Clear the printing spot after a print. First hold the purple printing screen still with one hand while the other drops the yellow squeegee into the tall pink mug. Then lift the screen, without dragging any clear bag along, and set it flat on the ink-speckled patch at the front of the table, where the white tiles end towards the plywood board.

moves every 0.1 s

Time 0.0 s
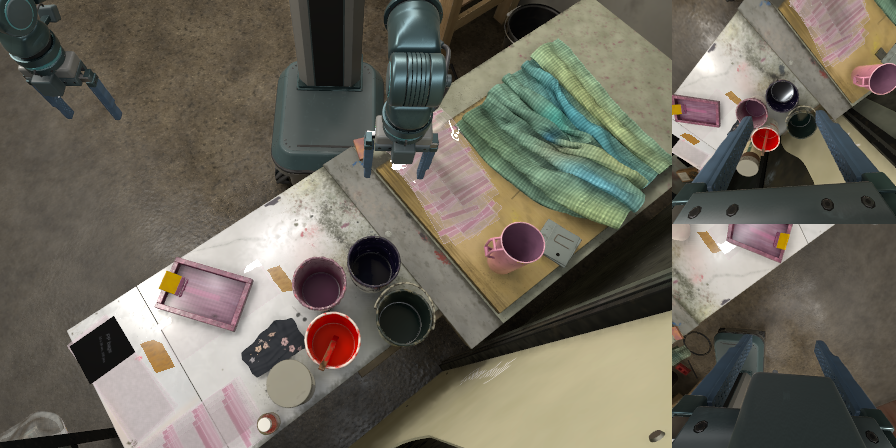C569 R387672370500600500400500503080e397609393 L526672340500600500600500497080e527609364

R500498501500500500460 L500498501
R499498498499499500460 L500498501500504500500
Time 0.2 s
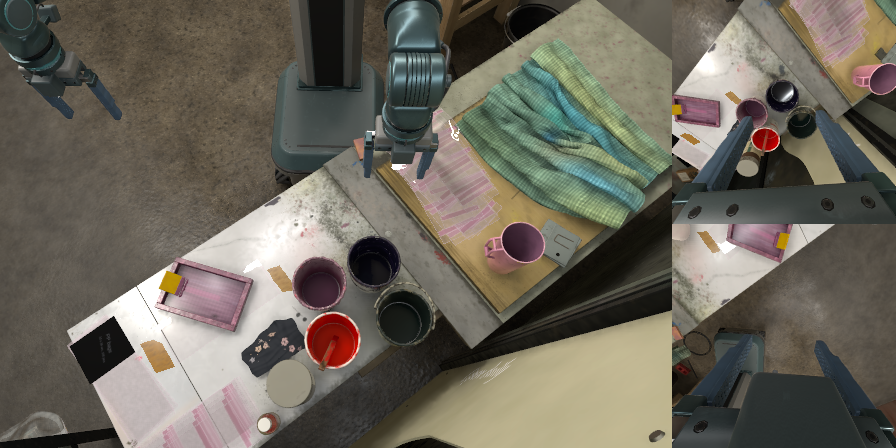C569 R387672370500600500400500503080e397609393 L526672340500600500600500497080e527609364

R498498494498498500460 L500498501499511500500
R497498492497498500500 L501498501499519501500
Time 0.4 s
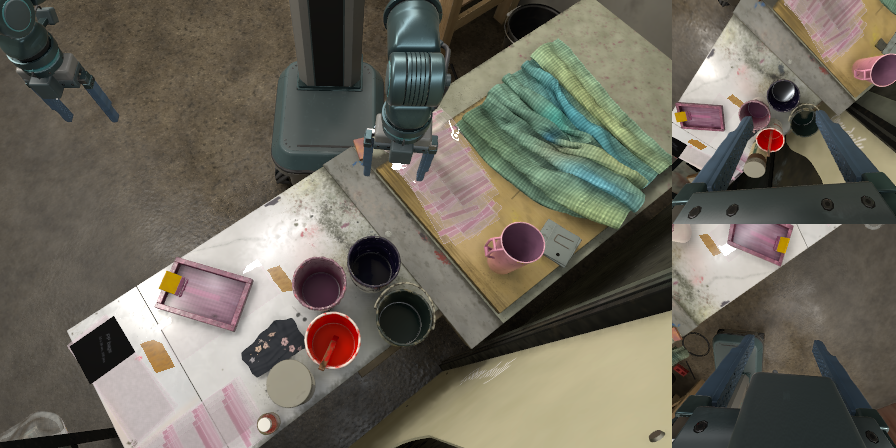C569 R387672368500600498400500501068e397609392 L526672340500600500599500485080e527609364

R497498492497498500460 L501498501500526501500
R496498489497497500460 L501498501500533500500
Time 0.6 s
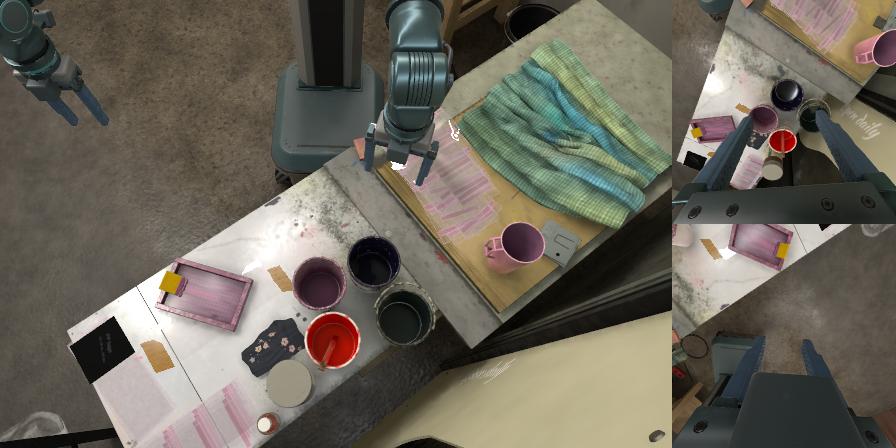C569 R386672366500600496400500500039e396609392 L526672340499600500593500464080e528609364

R495498485496496500460 L500498501500538500500
R494497483495495500468 L500498501500541500500
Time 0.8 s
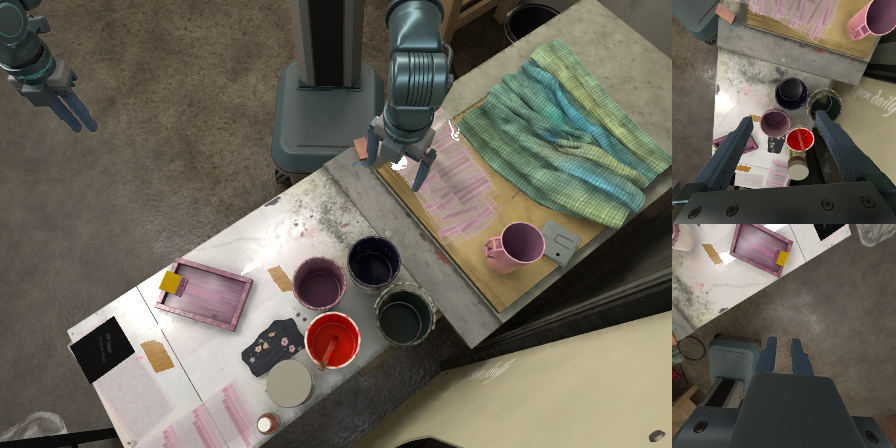C569 R385672362500600493400500496011e395609390 L526672339499600500578501437080e528609364

R495497483494495500500 L500498501500542500500
R496496482494495499500 L500498502499543500500
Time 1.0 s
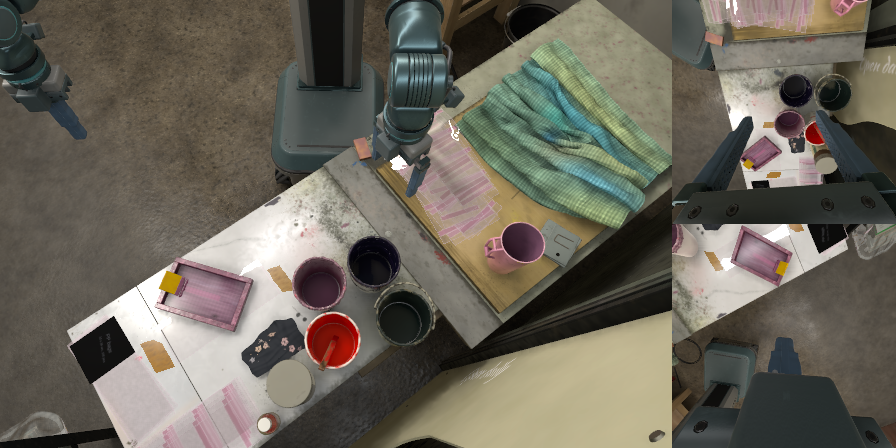C569 R384672358501599489400500492000e393609388 L526672340500600500554501416080e528609364

R495496480494495499500 L500498501499543500500
R495496479493494500500 L501498501500542500500
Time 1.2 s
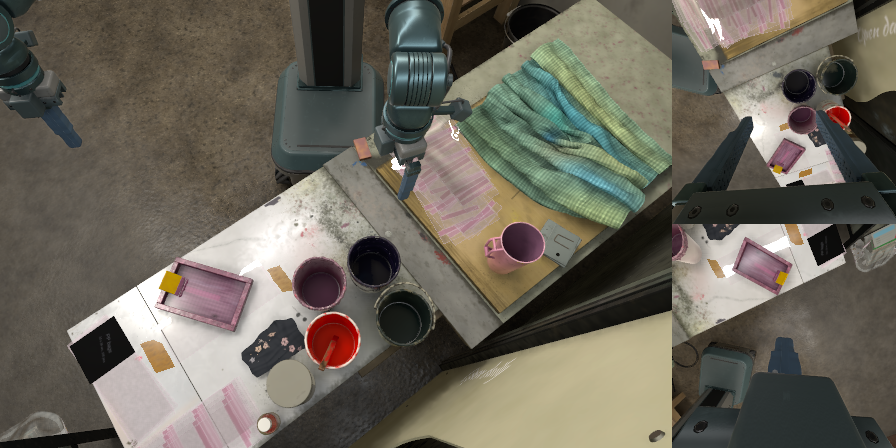C569 R382671353502599484401500488000e391609386 L526672340500600500524500403080e528609364

R496495479493494500500 L501498501500542500500
R497495480494495499500 L501498501499542500500
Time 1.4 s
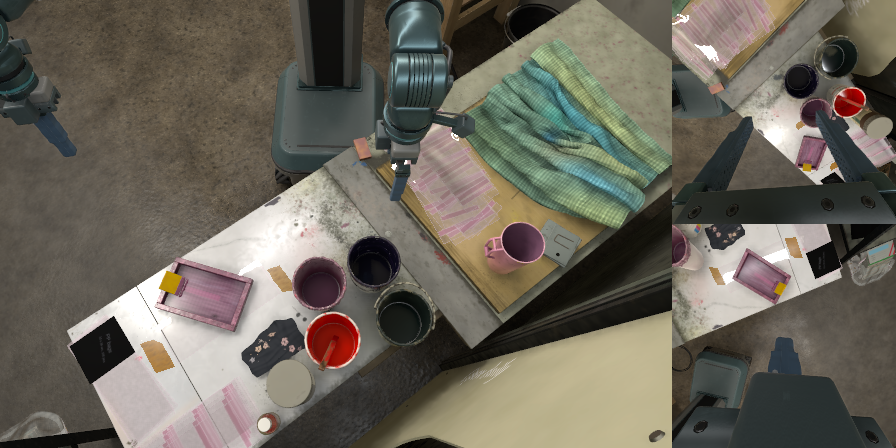C569 R381671348503598479401500484000e390609385 L526672340500600500492500400080e528609364

R498495480494494499500 L500498501499542500500
R498494480493494499500 L500498501500538500500
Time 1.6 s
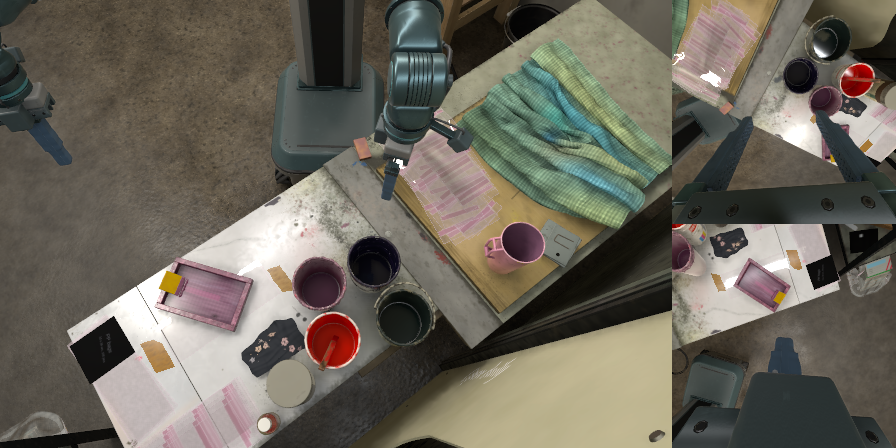C569 R381670344505597476402500480000e388609382 L526672340500600500468500405080e528609364

R498494480493494498500 L500498501500531500500
R498493480493494498500 L491498500498524497500
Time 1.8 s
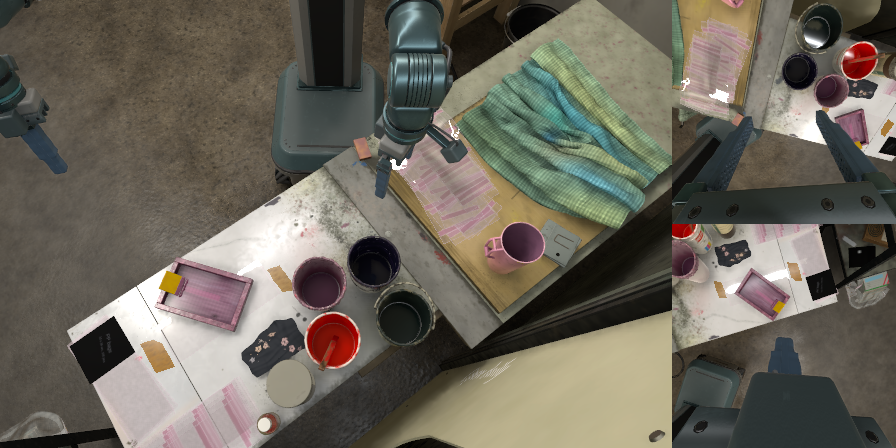C569 R380669338508595471403500474000e386609380 L526672339500600500443500418080e528609364

R499493481494495498500 L477498498495518494500
R499493482494495498500 L467497496493515493500
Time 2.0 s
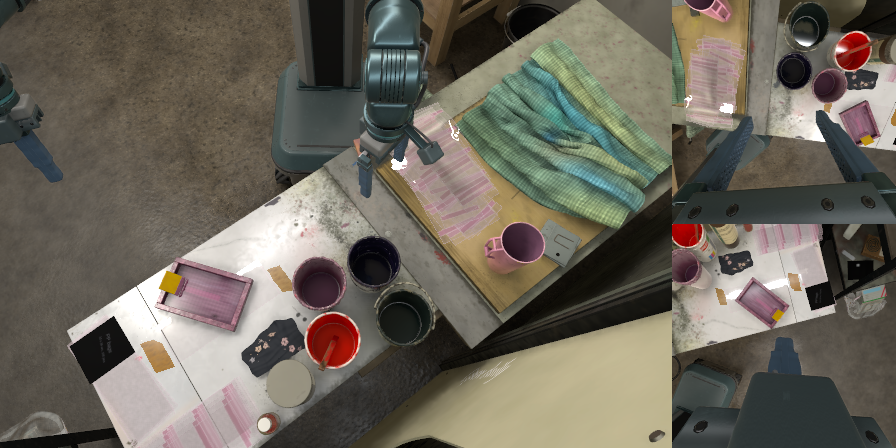C569 R380668334511594467404501471000e385609378 L519672338505600495433500426080e521609366

R500493482494494498500 L462496493492515492500
R501492482494494498500 L460495491492515492500
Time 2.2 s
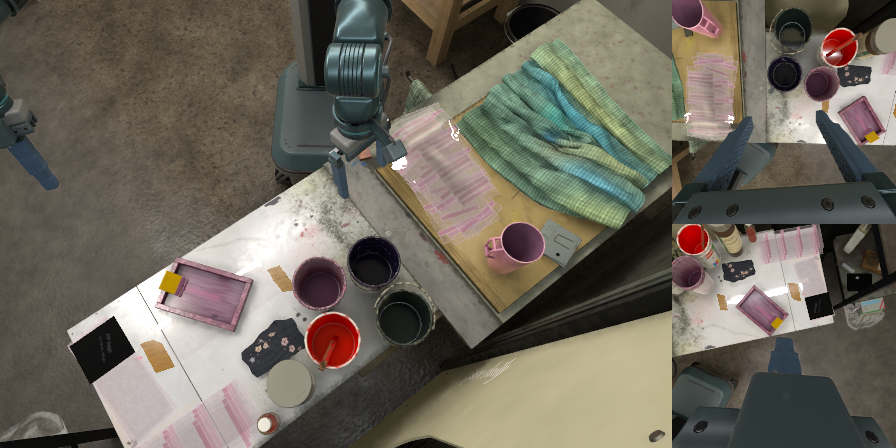C569 R380667330514592463406500466000e383609376 L510672337510599488424500435080e511609368

R502492482494494498500 L457494490492515493500
R502491483494494498500 L455493489491515494500
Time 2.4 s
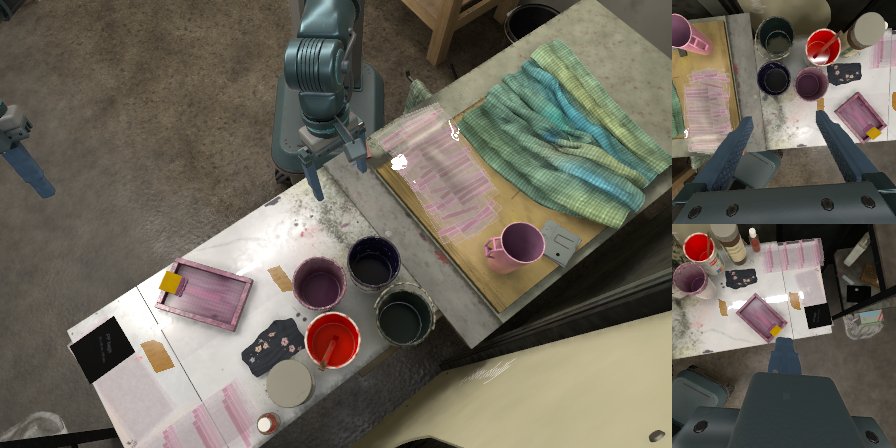C569 R380666325517590460408500462000e381609374 L501671334514597481417501444080e501609369

R502491483493494498500 L453492488490515495500
R503490484494494498500 L451491488490515496500
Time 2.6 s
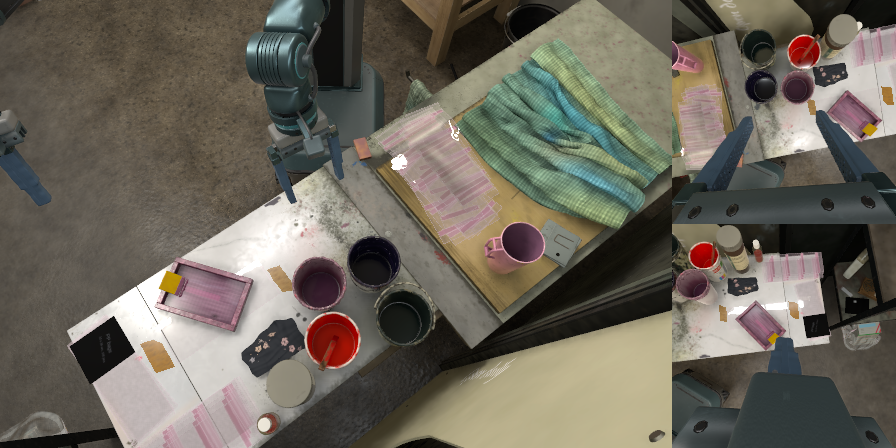C569 R380665321520587456409500458000e379609372 L490669331515595472411500454080e491609371

R504490484494494497500 L449490488490514496500
R504490485494495497500 L448490488490514496500
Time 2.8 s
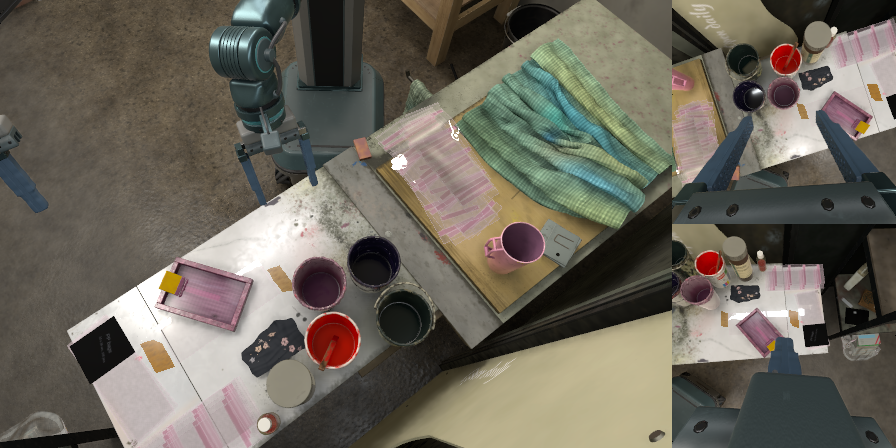C569 R381663319523586454411500454000e378609370 L481668329515593466408500461080e481609373

R503490486494495497500 L448489488490514497500
R504490486494494497500 L448489489491513498500
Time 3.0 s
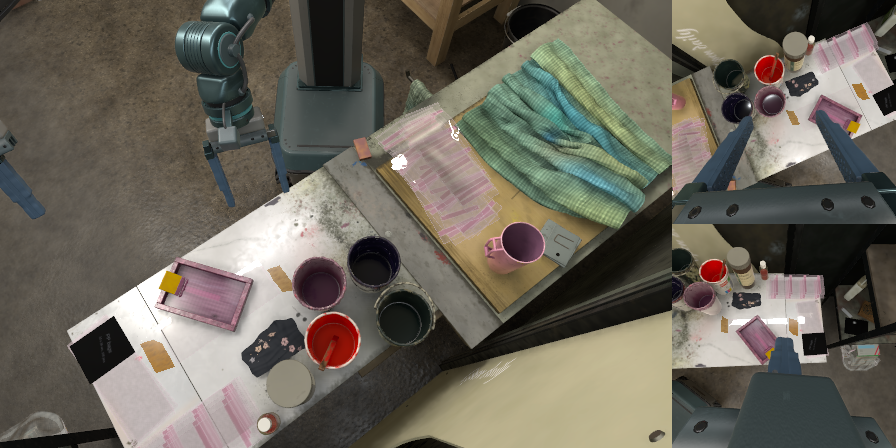C569 R382661314528582451413500450000e376609368 L466665325512589456403500474080e471609375

R505489486494494497500 L448488490491513498500
R505489487495494496500 L447488491491512499500
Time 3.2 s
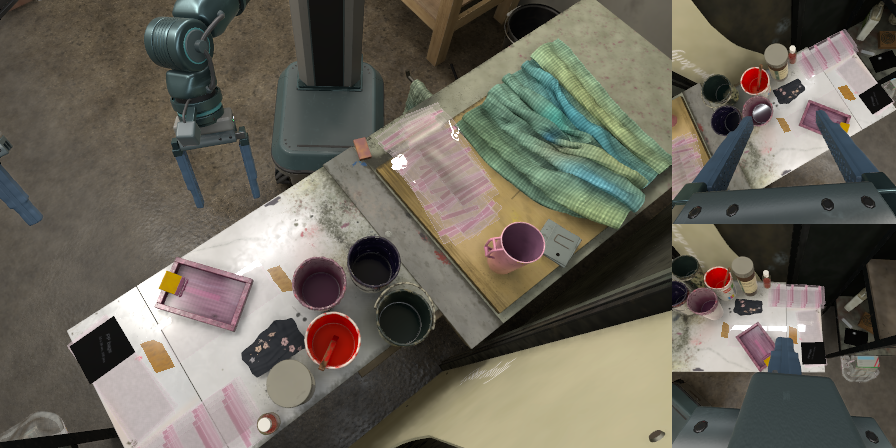C569 R383660311533579449416500446000e374609366 L454663323509585449401501484080e463609376

R504488488495494496500 L447487492491512500500
R505488489495495497500 L447487493491512500500
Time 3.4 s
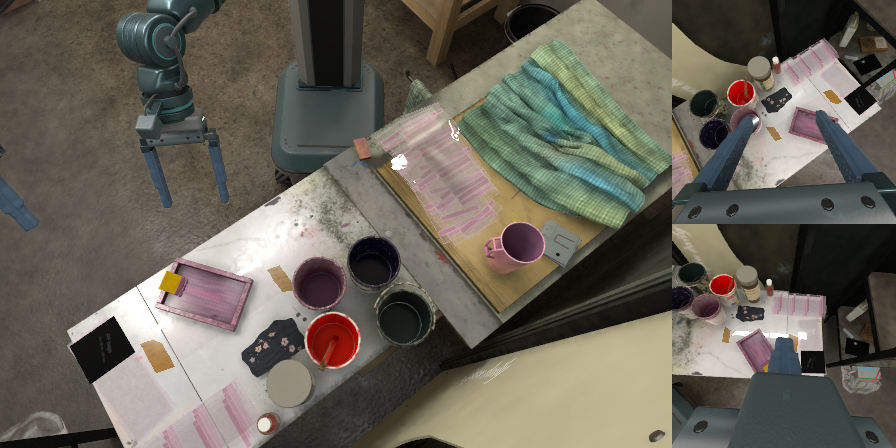C569 R383658308537576447418500442000e372609364 L442661321504582443400500493080e454609378

R506488489495495497500 L447487494491512500500
R506488490495495497500 L447487496492512500500
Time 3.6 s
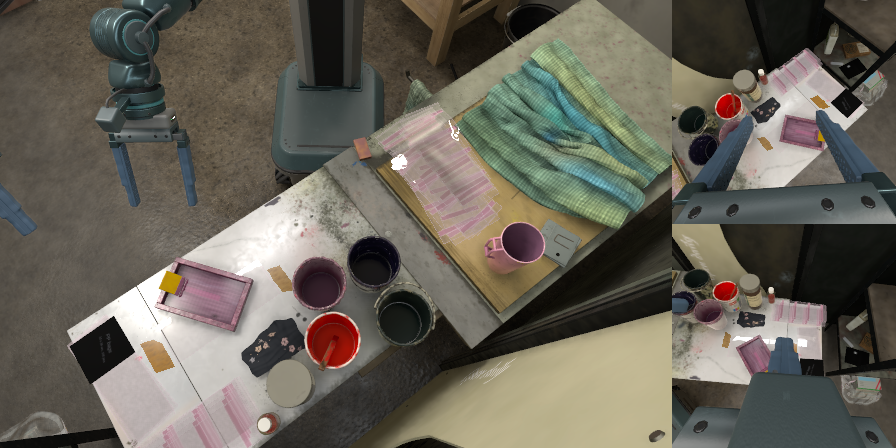C569 R384656305541573446421500439000e371609362 L430659319499578438400500502080e446609379

R504489492496495497500 L447487497492511501500
R504490493496495497500 L447486498492511501500
